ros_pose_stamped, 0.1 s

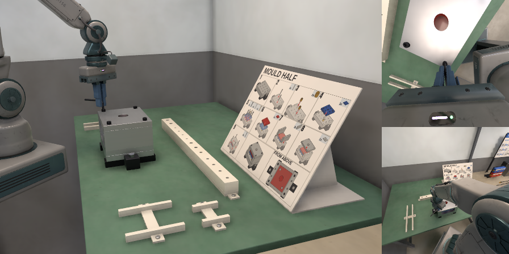R 306 -155 1007, 0 0 -100, -99 13 0, 5. Base. Camera -532 -1006 1263, 82 50 -29, 51 -86 -3
pose: {position: {x: 0.3062, y: -0.1552, z: 1.0068}, orientation: {x: -0.658, y: 0.753, z: -0.001, w: 0.001}}
gripper: {position: 0.0054}
base: {forward: 0.0000, left: 0.0000, turn_left: 0.000}

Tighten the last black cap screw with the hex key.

pose: {position: {x: 0.3060, y: -0.1550, z: 1.0069}, orientation: {x: -0.655, y: 0.756, z: -0.001, w: 0.001}}
gripper: {position: 0.0000}
